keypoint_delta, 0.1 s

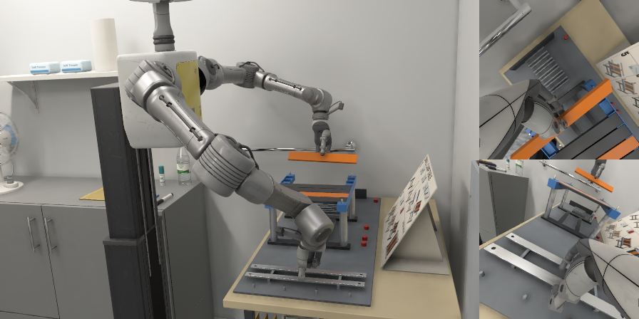R 139 649 1270, -20 98 6, 30 0 95, 18, tips 16 26 122, 17 75 124, 7 47 81, -11 44 71. L 295 430 1814, -26 54 -80, -21 -84 -49, 3, tips 17 -40 134, 24 -60 135, 6 -59 135, -12 -57 132. Base. Camera 687, -1 23 97, 100 6 0

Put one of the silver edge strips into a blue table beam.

R500500500499500496502500505t500500500i500500500m500500500r500500500 L483553465494446482489442469t500482493i499510496m500504498r500504498
